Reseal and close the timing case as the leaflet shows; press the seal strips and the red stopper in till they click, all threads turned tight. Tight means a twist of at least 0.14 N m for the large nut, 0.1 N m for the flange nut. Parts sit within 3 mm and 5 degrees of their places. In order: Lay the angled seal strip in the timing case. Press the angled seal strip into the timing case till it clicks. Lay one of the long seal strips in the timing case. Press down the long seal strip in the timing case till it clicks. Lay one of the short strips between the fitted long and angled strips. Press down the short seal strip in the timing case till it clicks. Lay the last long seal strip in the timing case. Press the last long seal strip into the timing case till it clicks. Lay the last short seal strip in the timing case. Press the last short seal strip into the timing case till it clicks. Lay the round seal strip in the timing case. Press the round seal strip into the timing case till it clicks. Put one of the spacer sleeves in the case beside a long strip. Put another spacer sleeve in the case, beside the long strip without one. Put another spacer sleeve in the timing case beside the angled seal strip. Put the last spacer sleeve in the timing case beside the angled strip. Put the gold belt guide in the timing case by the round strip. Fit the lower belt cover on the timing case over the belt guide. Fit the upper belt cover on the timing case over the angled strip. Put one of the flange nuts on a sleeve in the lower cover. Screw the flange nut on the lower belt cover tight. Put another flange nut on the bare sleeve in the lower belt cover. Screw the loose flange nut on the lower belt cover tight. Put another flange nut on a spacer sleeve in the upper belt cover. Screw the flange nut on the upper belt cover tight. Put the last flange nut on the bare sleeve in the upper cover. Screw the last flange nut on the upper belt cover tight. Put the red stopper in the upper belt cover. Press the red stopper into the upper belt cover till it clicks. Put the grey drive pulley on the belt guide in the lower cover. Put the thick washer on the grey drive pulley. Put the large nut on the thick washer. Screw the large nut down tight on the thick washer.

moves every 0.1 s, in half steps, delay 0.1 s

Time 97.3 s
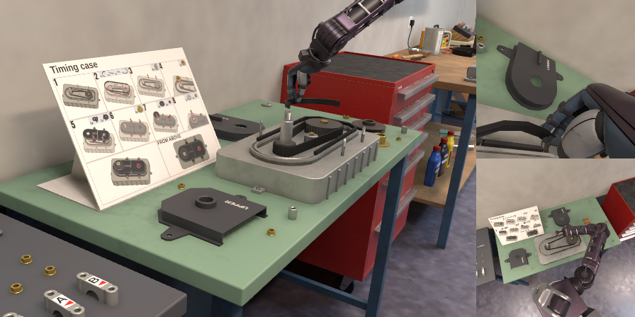C519 R546575592500600500448500585000t513532604i521544605m505545605r492535547l482535543e611492589

B478531500
Rt502513495r500501499 B483524500
B489516500
hold
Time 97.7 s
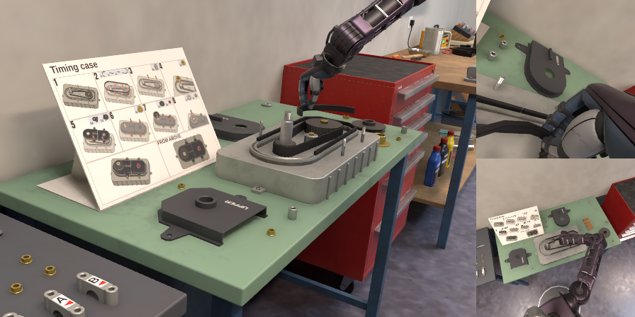C519 R551575577500600500448500585000t513532604i521544605m505545605r492535547l482535543e617492574

hold
hold
hold
hold
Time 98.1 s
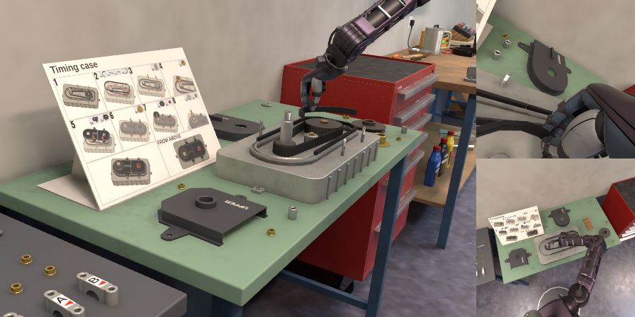C519 R552575575500600500448500585000t513532604i521544605m505545605r492536547l482535543e617492572

hold
hold
hold
hold
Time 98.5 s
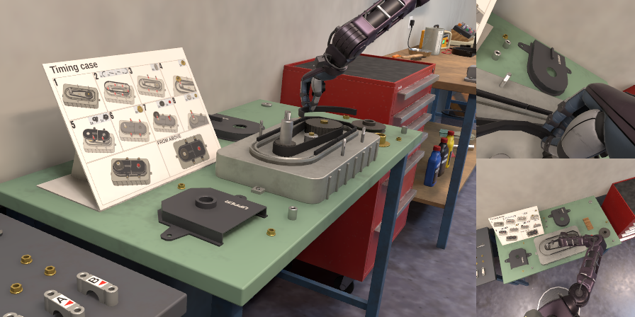C519 R552575575500600500448500585000t513532604i521544605m505545605r492536547l482535543e617492572

R495488488500486500500t502512496m500494497
R489474475500472500500t502510497i498494498m500495498
R485466464500462500500t502508498i498495498m499496498
R485466462500460500500t501507498i498496498
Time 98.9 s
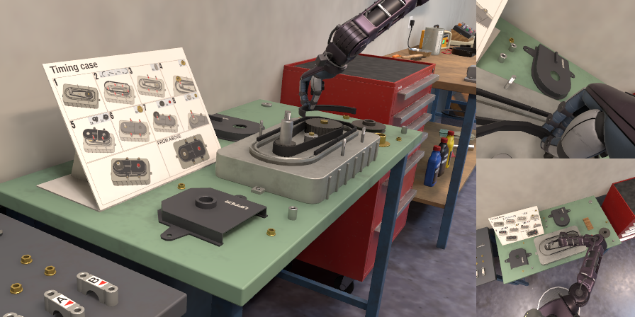C519 R551573573500600500441500581000t513532604i521544605m506545605r492536547l482535543e618491572

R482468459500458500500m499497498
R481470458500456500500t501506498i499496499m500498499r500500501
R481472458500456500500i500496499l500500501
R481472458500456500500r500500502
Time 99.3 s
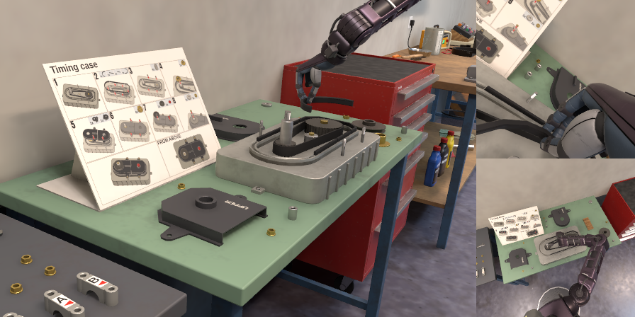C519 R547568566500600500422500562002t513531604i520545605m505545605r492536547l482535543e620488573

R480474455500456500500t501505499i499497499e494482501
R479476454500456500500l501499501e490482499
R477478452500458500500e486480498
R477480452500458500500t501506498m500498499
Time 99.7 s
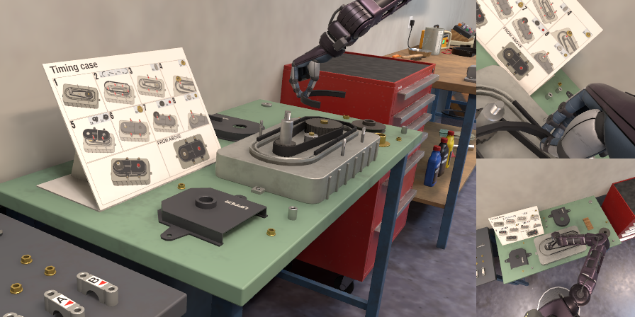C519 R544563558500600500407500537002t513531605i520545606m505545605r492536549l482535544e619485573

R477482452500458500500r500499501l500500501
R478486451500456500500
R478488451499456502500t500505498
R478494451498456499500
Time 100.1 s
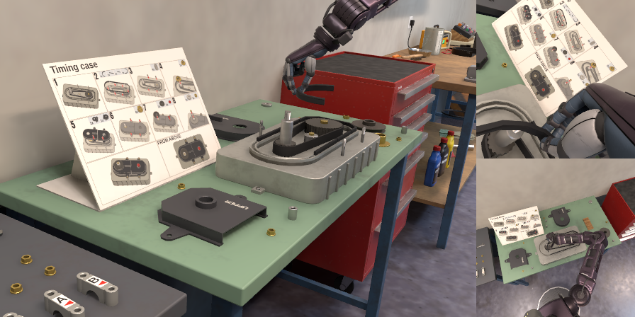C519 R539560550500600500401500510002t513531604i520545606m505545605r492535550l482534545e616483572

R477498452500458500500e471492491
R477504450500456500500e468504489
R477512452500456500500e466510487
R479518454500456500500e457508483
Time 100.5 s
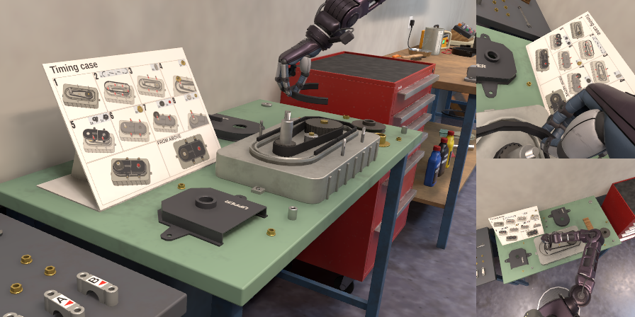C519 R535559541500600500402500482002t513531604i520545606m505545605r492535550l482534545e610481570

R482526456500456500500e460514482
R484530460500456500500e467528483
R487538466500456500500e470536483
R489542473500456500500e476548482
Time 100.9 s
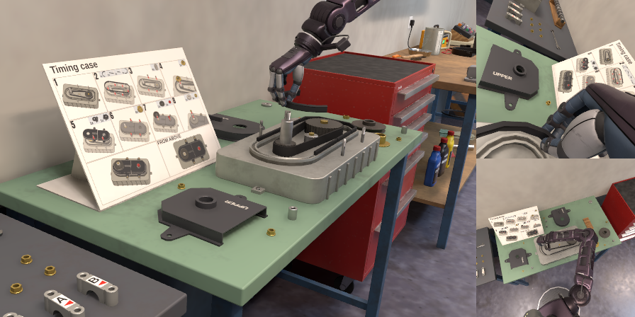C519 R531564533500600500411500455002t513531604i520545606m505545605r492535550l482534545e602484567

R491546477500456503500
R494548479499456502500
R496550483500456503500
R497550487502456501500
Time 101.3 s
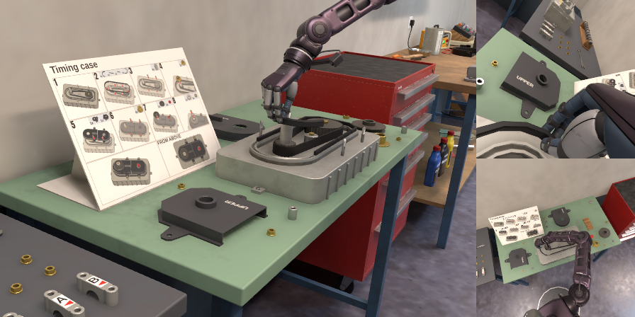C519 R529572529500600500427500432002t513531604i520545606m505545605r492535550l482534545e598494564

R498552490502456501500
R499552492500458500500
R499546494502462501500
R501538496502468501500
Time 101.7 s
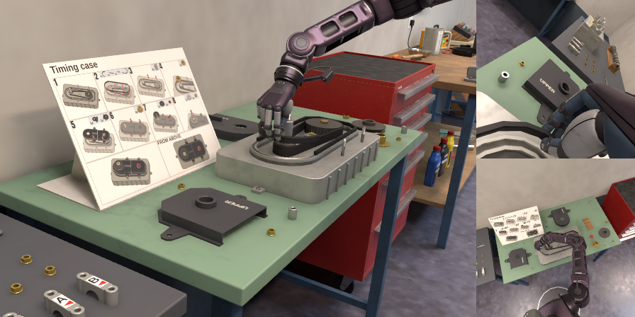C519 R528582527500600499448500414002t513531604i520545606m505545605r492535550l482534545e595506558

R500522497502478501500
hold
R501500498
hold
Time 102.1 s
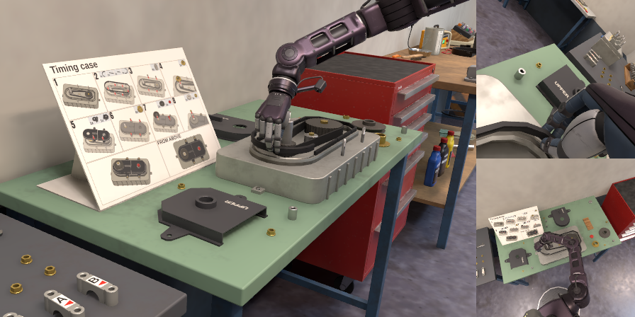C519 R528588527500600499462499407002t513531604i520545606m505545605r492535550l482534545e591511553

hold
hold
R503504500497502500500
R504510501494504501500
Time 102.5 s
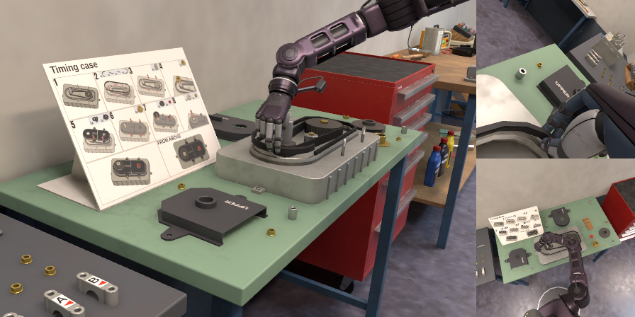C519 R528588527500600500462500407002t513531604i520545606m505545605r492535550l482534545e592511553

R504516501
R503516497
R501512496
hold
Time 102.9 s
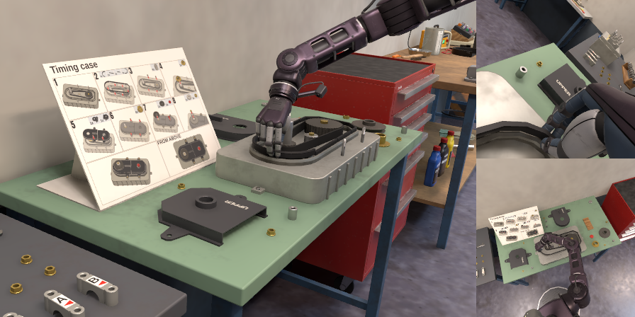C519 R529591527500600497461497408002t513531604i520545606m505545605r492535550l482534545e592513552

R501500498
hold
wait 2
Re507512498
Re514524496
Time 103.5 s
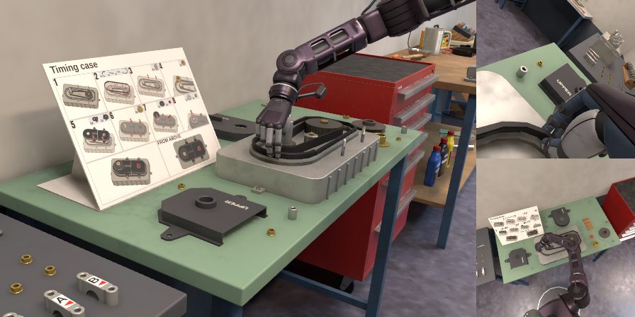C519 R529591527500600497461497408002t513531604i520545606m505545605r492535550l482534545e592514551

Re516530493
R500500497e517532488
Re516532487
Re514532486
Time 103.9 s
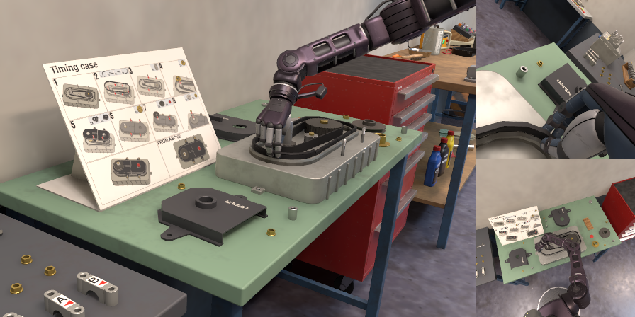C519 R529591527500600497461497408002t513531604i520545606m505545605r492535550l482534545e594518550

Re513528485
hold
hold
R501500498
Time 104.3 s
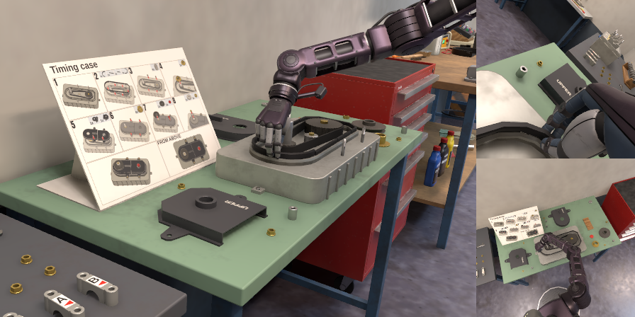C519 R529591527500600497461497408002t513531604i520544606m505545605r492535550l482534545e597524548

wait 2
R501502498t500503500i500499500m500499500
Rt500501500i500499500m500499500
Rt500498500i500502500m500502500
R501500498t500496500i500504500m500504500
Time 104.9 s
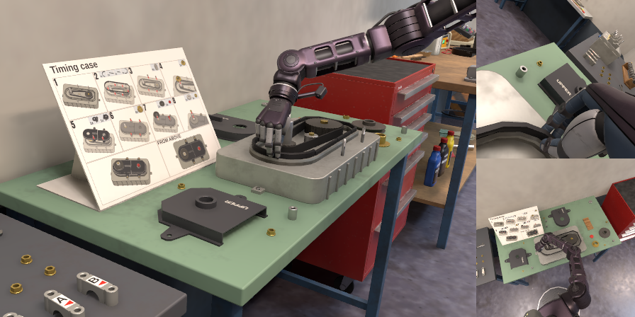C519 R529591527500600497461497408003t512530605i520544606m505545605r492535550l482534545e596524547

Rt500496500i500505500m500505500
R501496498t500498500i500505500m500504500
R501480496t500500499m500503500
R501466496t500501500i500504500m500503500r500500501l500500501
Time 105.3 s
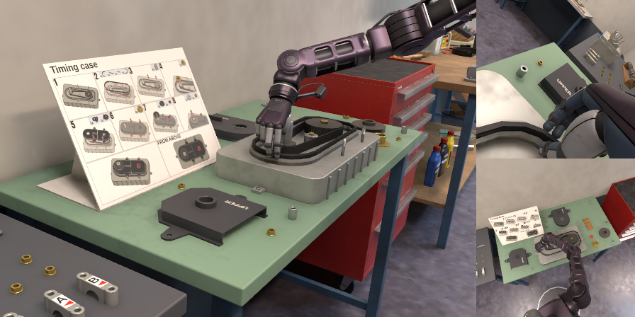C519 R529591527500600497461497408011t512526605i520550605m505550605r492535550l482534545e597524548

R500456497r500500502l500499502
R501462498500504500500t500499500l500499503
R501474498500522500500r500500502l500499503
R500488497500546500500l501499502
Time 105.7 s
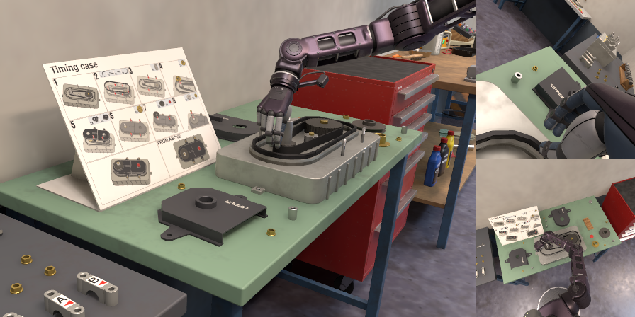C519 R529584527500600497459497409014t512526604i520553606m505552605r492535552l482533548e598521551

R501498498500574497500r500500502l501500501
R503500497500592497500l500500501
R504500495498600499500r500500502e556512518
R502498494498598499500
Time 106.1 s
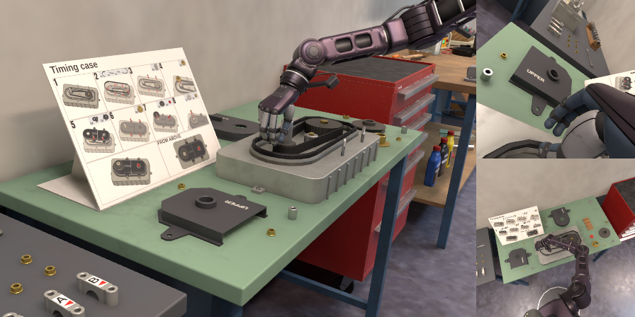C519 R529583528500600498422499438015t512526604i520553606m505553605r492535554l482533550e606521556

R501498496497600497500r500499501
R498498496498604499500
R498500499498606499500
R498498499501606498500
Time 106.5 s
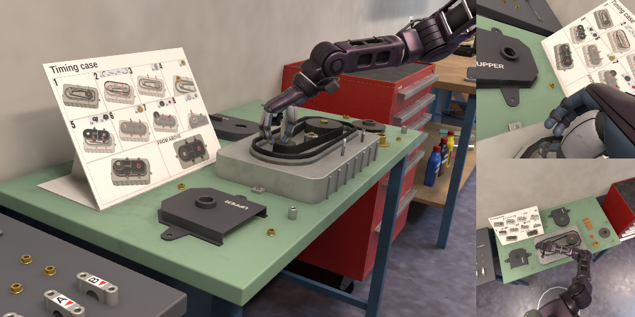C519 R529583527500600497400500497015t512526604i520553606m505553605r492534555l482532550e614527554

R499498502500594497500e487546447
R500500500501576498500
R500502500501546498500
R501502498501522498500
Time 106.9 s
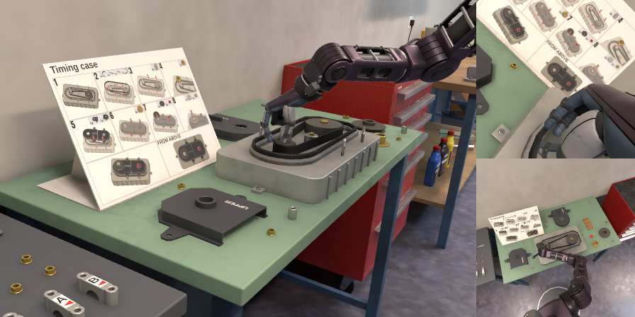C519 R529583527498600497414500551015t512526604i520553606m505553605r492534555l482532550e613536545

hold
hold
hold
Rt500495502i501507501m500503501r500500501
Rt500477502i501526499m500517501r499501511l501500504
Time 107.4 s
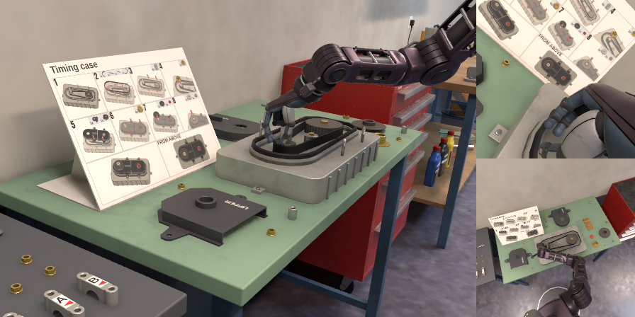C519 R529583527499600497417501555015t512526604i520553606m505553605r492534555l482532550e612537543

Rt500458495i499544492m500538497r498518534l500504522
Rt500454485i498546484m499547488r496552539l495531537
Rt499466484i497531485m498538486r498574518l491565521
Rt500483488r500557498l493566495
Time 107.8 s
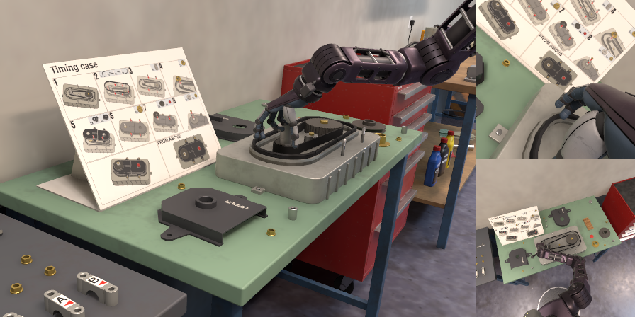C519 R529583527499600497417501555081t512487602i519596599m505589603r490552591l481538575e612537543

Rt501493494m499509494r501524492l495540482
Rr501509494l501512490
R501498498501500498500t500501501i500495504m500495504r500497503l503499502
R501500506509500495500t500509507m500495504
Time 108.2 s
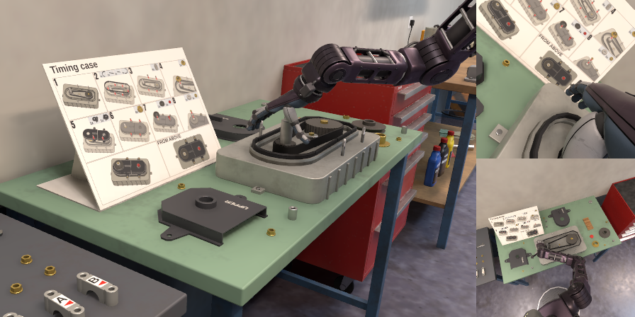C519 R529583527499600497417501555081t513469589i518610590m503610591r489608590l473603572e612537543

R503502513519500487500i500495504m500495504l502496504
R502504517523500485500t500503503i500495504m500495504r500496503l501497503e473488501
R498502509523498485500i500495503e462468515
R496500507520498488500t500500499m500497502l500499501e440428541
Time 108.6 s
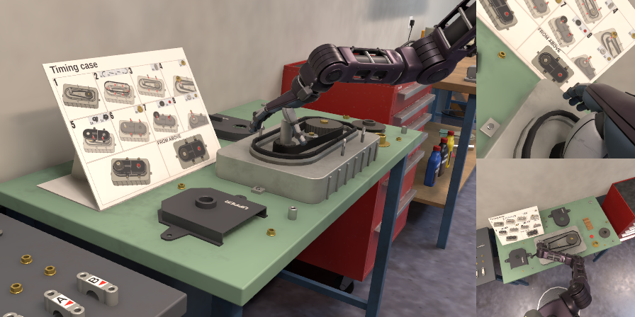C519 R529584530505600506417501555081t513476596i518604595m503604597r489603594l476599577e609537542

R501502514523498485500t500503501e419394550
R507508526528500482500t500501500m500499500e408380538
R507514529525502482500t500504503i500497502m500498501e422408513
R506522521519502487500t500501501i500502499m500501500e450452495
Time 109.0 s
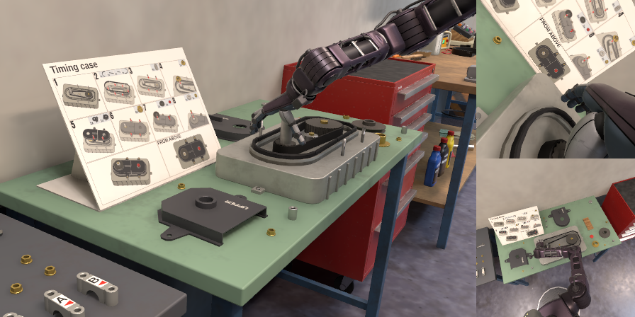C519 R529584533514597521416500554081t513477596i517600597m503601598r489601595l476598578e596520549

R505520507i500500501m500499500e479488491
R504512498i500501500m500501500
hold
hold
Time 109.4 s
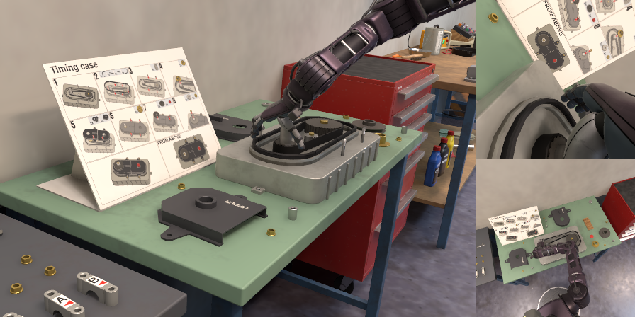C519 R530587536519594529417500555081t513479597i517600598m503600599r489601595l476598578e589515548

hold
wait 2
R500502497
R500506497502500501500
R500510497
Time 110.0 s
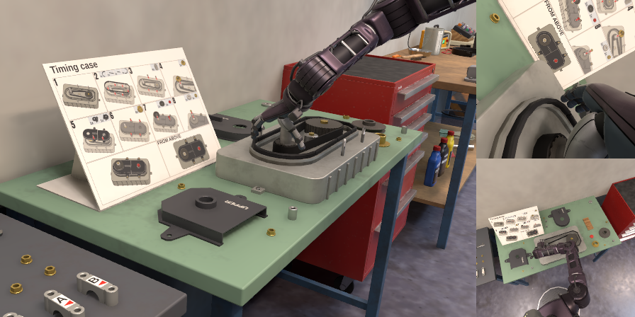C519 R530588536519594528417501555081t513478597i517600598m503601599r489601595l476598578e589515548

R501510496
R501510496
R501510498
R501512498
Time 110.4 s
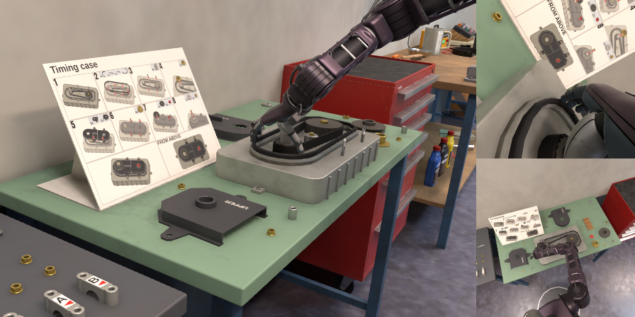C519 R530590536519594529417500555081t513478597i517600598m503601599r489601595l476598578e589516547

R501512498
R501514498
R501518498
R502520501i502499501m500499500
